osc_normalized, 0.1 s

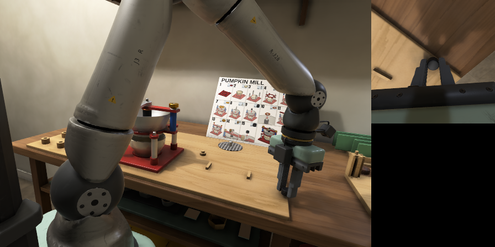R 314 -335 843, -1 0 -100, -71 -70 0, 21. Base. Camera -199 -274 1117, 89 37 -26, 39 -92 5

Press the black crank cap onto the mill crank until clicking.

[-0.001, 0.028, 0.078, 0.000, 0.000, 0.000, 1.00, 0.000, 0.000, 0.000]
